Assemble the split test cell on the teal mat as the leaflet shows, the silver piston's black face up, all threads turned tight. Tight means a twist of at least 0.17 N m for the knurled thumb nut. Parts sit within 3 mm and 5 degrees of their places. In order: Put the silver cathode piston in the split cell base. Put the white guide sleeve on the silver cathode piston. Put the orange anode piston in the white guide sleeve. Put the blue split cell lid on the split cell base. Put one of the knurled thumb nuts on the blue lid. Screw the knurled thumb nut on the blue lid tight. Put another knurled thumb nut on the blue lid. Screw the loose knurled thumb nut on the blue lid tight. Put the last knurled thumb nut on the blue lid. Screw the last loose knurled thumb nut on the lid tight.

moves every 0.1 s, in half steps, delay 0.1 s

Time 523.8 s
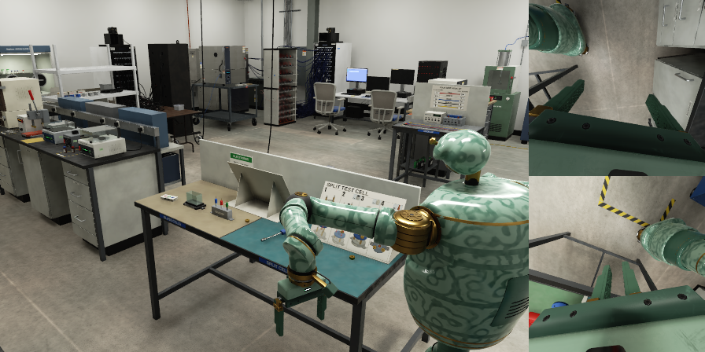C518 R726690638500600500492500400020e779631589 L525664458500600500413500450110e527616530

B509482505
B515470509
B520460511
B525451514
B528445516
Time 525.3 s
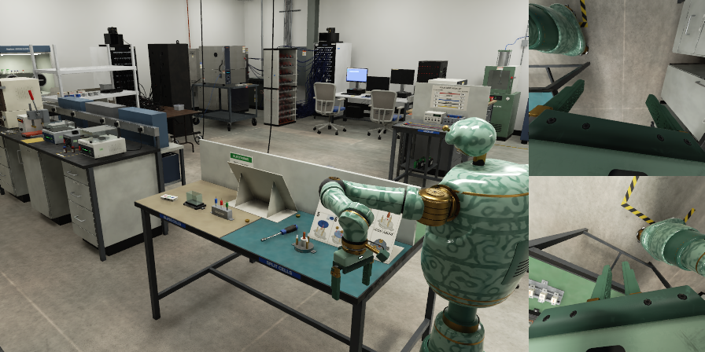C518 R744690694500600500502500400020e801631651 L562664494500600500419500441110e557616566

hold
R482506510500504500540
R461508516500508500540
R436512524500512500531
R423516531500516500500
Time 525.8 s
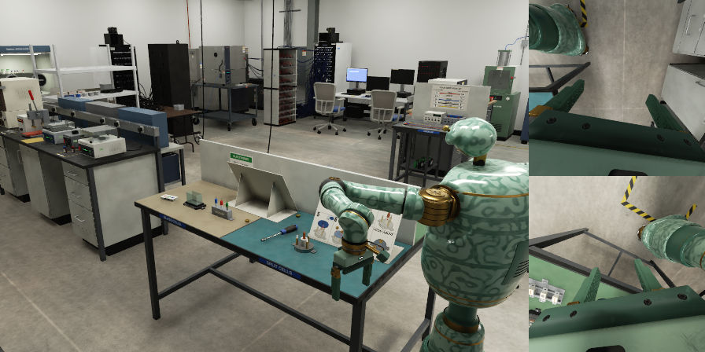C518 R738691696500600500498500400066e799630655 L562664494500600500419500441110e557616566

R413518537500518500500
R408520538501520501500
R407520540501520501500
R405518541501518501500
R407516542501518501500
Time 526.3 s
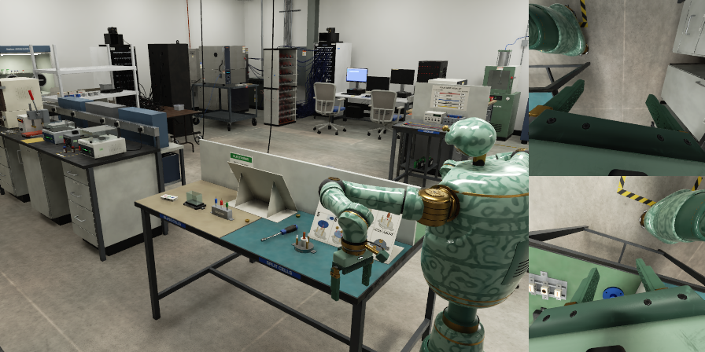C518 R715696706501600499481500402066e781621678 L562664494500600500419500441110e557616566

R407516545501520501500
R409516545501520501500
R409516548503520503500
R409514548503518503500
R410516550501518501500
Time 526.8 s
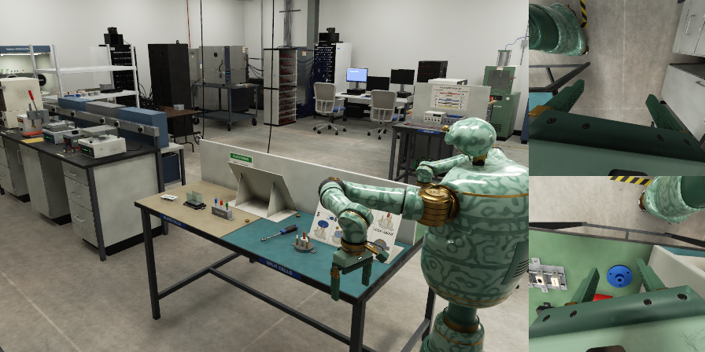C518 R691701718500600500464500407066e756620692 L562664494500600500419500441110e557616566

R415526549501518501500
R424538543501516501500
R449554527501512501500
R472566514
R494560505
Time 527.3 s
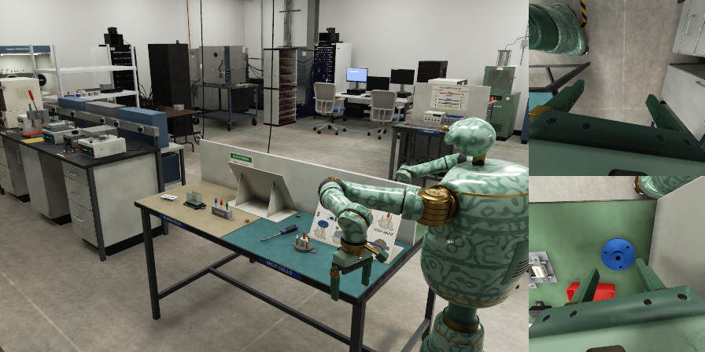C518 R673711728500600499452499412066e732627696 L562664494500600500419500441110e557616566

R500546503
R501524501
hold
hold
hold
hold
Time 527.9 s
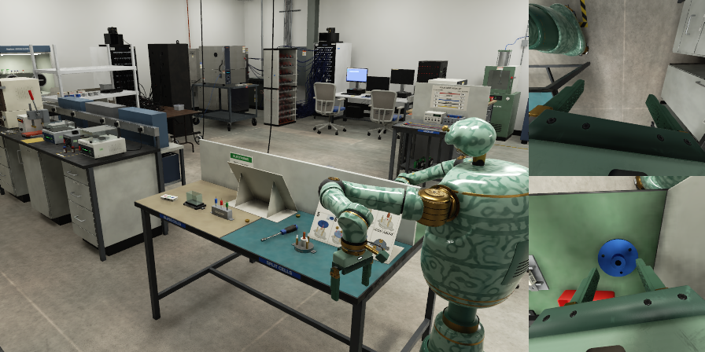C518 R672719729500600500452500412066e729633695 L562664494500600500419500441110e557616566

R496516501501500499482
R493530501
R492536499
R494532500
R500532500
